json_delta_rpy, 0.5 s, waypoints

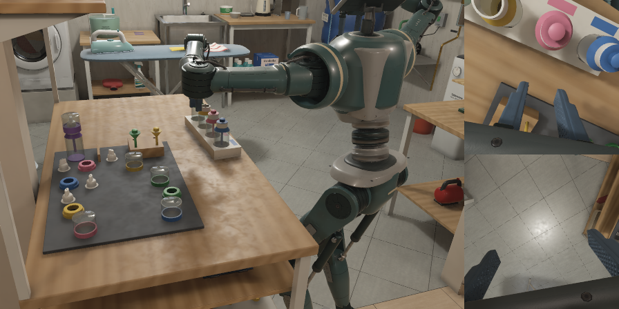R 346 -436 351, 0 0 -100, 0 100 0, 110. L 446 311 160, 1 -1 -100, -98 20 -1, 33. Base. Camera -602 1170 639, 64 -63 -44, -69 -72 3

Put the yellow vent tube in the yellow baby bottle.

{"right": {"position": {"x": -0.1, "y": 0.0, "z": -0.4}}, "left": {"position": {"x": 29.7, "y": 143.0, "z": -1.2}, "rotation": {"roll": -0.1, "pitch": 0.1, "yaw": 0.5}}, "base": {"forward": 0.0, "left": -0.1, "turn_left": 0.0}}
